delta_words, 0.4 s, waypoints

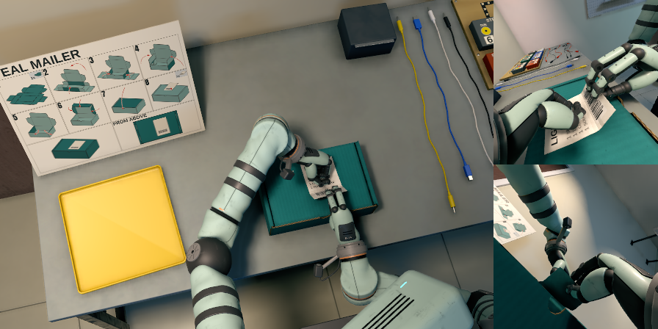R 182 1240 395, -19 43 89, -9 -90 42, 0, tips 13 35 104, 18 47 104, 3 48 104. L 162 1278 433, 12 88 -47, -93 -7 -37, 0, tips 30 -55 85, 17 -35 53, 5 -33 53. Base. Camera 2143, 0 94 35, 100 0 0

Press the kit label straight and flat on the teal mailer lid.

R right 0 open 15t500490500i500507501m500507500 L left 2 down 8 near 1 tipnear 1 tipleft 1t498501502i500500500m500499501 B500500500
